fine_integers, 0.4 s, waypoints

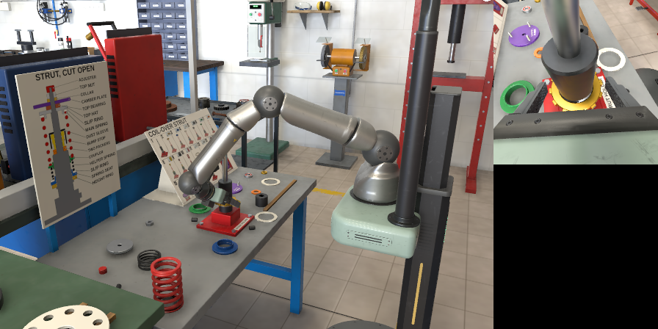R 550 96 811, -12 -80 -59, -99 16 0, 96. Base. Camera -172 1387 1483, 41 -84 -34, -90 -44 -1
54979,9640,81084,15026,-17607,7678,9604,0,0,0

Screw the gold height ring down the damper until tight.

55006,9690,81169,22150,-11204,11334,9604,1,7,-1
